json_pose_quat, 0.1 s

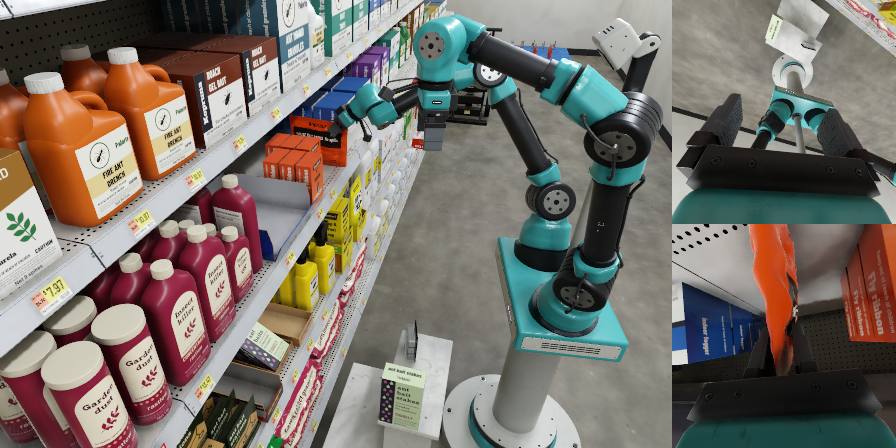R 770 -339 593, 69 -19 -70, 26 97 -1, 22. L 455 273 835, 0 0 -100, 13 -99 0, 94. Camera 492 1219 1212, 15 -83 -54, -99 -17 -1
{"right": {"position": [0.770, -0.339, 0.593], "rotation": [0.385, 0.120, 0.913, -0.053], "gripper": 0.022}, "left": {"position": [0.455, 0.273, 0.835], "rotation": [0.001, 0.998, 0.066, 0.000], "gripper": 0.094}}

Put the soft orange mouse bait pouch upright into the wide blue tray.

{"right": {"position": [0.769, -0.339, 0.593], "rotation": [0.385, 0.120, 0.914, -0.054], "gripper": 0.045}}
